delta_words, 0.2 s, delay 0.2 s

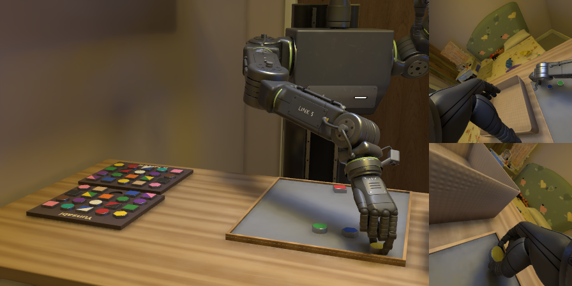R 291 392 920, 0 100 0, 19 0 -98, 19, tips 13 18 104, 13 61 105, 5 37 62, -8 34 56, -18 33 50. L 424 42 1145, 0 100 0, -5 0 100, 81, tips 13 10 103, 18 -89 104, 3 -90 105, -11 -90 102, -24 -88 86. Base. Camera 415, 0 23 97, 100 -1 0

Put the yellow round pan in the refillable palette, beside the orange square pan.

R right 0 close 7t500506499i500494499m500500499r500500499l500500499 L right 0 tipaway 0
